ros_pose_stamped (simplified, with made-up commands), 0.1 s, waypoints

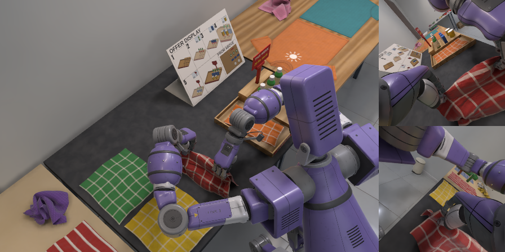R 312 210 97, 0 0 -100, -40 92 0, 0, tips 17 49 123, 21 65 124, 4 55 126, -13 56 122. L 472 285 97, 0 0 -100, -43 90 0, 0, tips 16 -43 122, 20 -57 125, 4 -55 124, -12 -52 122. Base. Camera -282 653 1256, 57 -29 -77, -48 -88 -3
right_pose: {position: {x: 0.3116, y: 0.2103, z: 0.0965}, orientation: {x: -0.204, y: 0.979, z: 0.001, w: 0.002}}
right_gripper: {position: 0.0000}
right_thumb: {thumb_x: 0.0171, thumb_y: 0.0494, thumb_z: 0.1226}
right_index: {index_x: 0.0210, index_y: 0.0647, index_z: 0.1238}
right_middle: {middle_x: 0.0039, middle_y: 0.0548, middle_z: 0.1258}
right_ring: {ring_x: -0.0128, ring_y: 0.0561, ring_z: 0.1215}
left_pose: {position: {x: 0.4722, y: 0.2852, z: 0.0967}, orientation: {x: -0.220, y: 0.975, z: -0.001, w: 0.002}}
left_gripper: {position: 0.0000}
left_thumb: {thumb_x: 0.0156, thumb_y: -0.0431, thumb_z: 0.1222}
left_index: {index_x: 0.0201, index_y: -0.0569, index_z: 0.1252}
left_middle: {middle_x: 0.0037, middle_y: -0.0551, middle_z: 0.1242}
left_ring: {ring_x: -0.0125, ring_y: -0.0517, ring_z: 0.1220}
base: {forward: 0.0000, left: 0.0000, turn_left: 0.000}

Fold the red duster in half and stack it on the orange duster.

right_pose: {position: {x: 0.3116, y: 0.2018, z: 0.1141}, orientation: {x: -0.191, y: 0.982, z: 0.002, w: 0.002}}
right_thumb: {thumb_x: 0.0173, thumb_y: 0.0665, thumb_z: 0.1140}
right_index: {index_x: 0.0206, index_y: 0.0580, index_z: 0.1219}
right_middle: {middle_x: 0.0046, middle_y: 0.0462, middle_z: 0.1217}
right_ring: {ring_x: -0.0128, ring_y: 0.0562, ring_z: 0.1215}
left_pose: {position: {x: 0.4760, y: 0.2722, z: 0.1139}, orientation: {x: -0.225, y: 0.974, z: -0.001, w: 0.001}}
left_thumb: {thumb_x: 0.0171, thumb_y: -0.0581, thumb_z: 0.1159}
left_index: {index_x: 0.0197, index_y: -0.0437, index_z: 0.1201}
left_middle: {middle_x: 0.0043, middle_y: -0.0512, middle_z: 0.1222}
left_ring: {ring_x: -0.0125, ring_y: -0.0525, ring_z: 0.1220}
base: {forward: 0.0002, left: 0.0002, turn_left: 0.000}
